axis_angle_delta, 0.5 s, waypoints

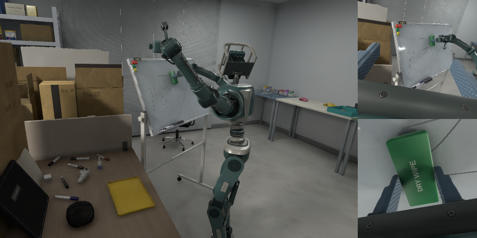R 577 -371 599, 87 -28 -41, 31 95 0, 51. L 330 521 826, 49 -87 3, -87 -49 -4, 110. Base. Camera -85 1547 809, 29 -91 -28, -95 -31 4

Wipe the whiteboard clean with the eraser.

right position: 4.4 12.2 -0.2; rotation: 0.95 -0.32 0.02 0.5; gripper: 4.1
left position: 0.2 0.0 -0.1; rotation: -0.05 1.00 -0.04 0.1
base: 0.0 0.0 0.0
